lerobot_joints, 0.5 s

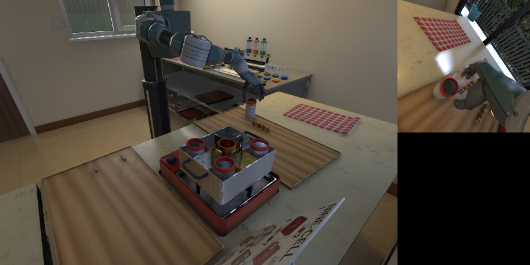R joints 80 19 -102 107 38 -75 89, 506 84 886, 0 -1 -100, 99 16 0, 66, tips 15 6 124, 24 88 125, 6 87 125, -10 40 66, -22 39 60. Torso joints 713. Base. Camera 831 -929 1277, -47 72 -50, 84 54 -2
{"j1.pos": 80.0, "j2.pos": 19.1, "j3.pos": -102.0, "j4.pos": 106.6, "j5.pos": 38.3, "j6.pos": -75.3, "j7.pos": 89.3, "grip.pos": 69, "thumb_x.pos": 14.6, "thumb_y.pos": 6.1, "thumb_z.pos": 124.3, "index_x.pos": 23.9, "index_y.pos": 87.7, "index_z.pos": 125.2, "middle_x.pos": 5.9, "middle_y.pos": 87.2, "middle_z.pos": 125.4, "ring_x.pos": -9.8, "ring_y.pos": 40.3, "ring_z.pos": 66.1, "little_x.pos": -21.6, "little_y.pos": 39.1, "little_z.pos": 59.7, "t1.pos": 712.6, "forward.pos": 0.0, "left.pos": 0.0, "turn_left.pos": 0.0}

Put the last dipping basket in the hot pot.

{"j1.pos": 79.1, "j2.pos": 16.1, "j3.pos": -101.9, "j4.pos": 105.7, "j5.pos": 37.4, "j6.pos": -76.0, "j7.pos": 90.3, "grip.pos": 69, "thumb_x.pos": 14.6, "thumb_y.pos": 6.4, "thumb_z.pos": 124.3, "index_x.pos": 23.9, "index_y.pos": 87.9, "index_z.pos": 125.2, "middle_x.pos": 5.9, "middle_y.pos": 87.1, "middle_z.pos": 125.4, "ring_x.pos": -9.8, "ring_y.pos": 40.3, "ring_z.pos": 65.9, "little_x.pos": -21.4, "little_y.pos": 39.1, "little_z.pos": 59.7, "t1.pos": 713.0, "forward.pos": 0.0, "left.pos": 0.0, "turn_left.pos": 0.0}
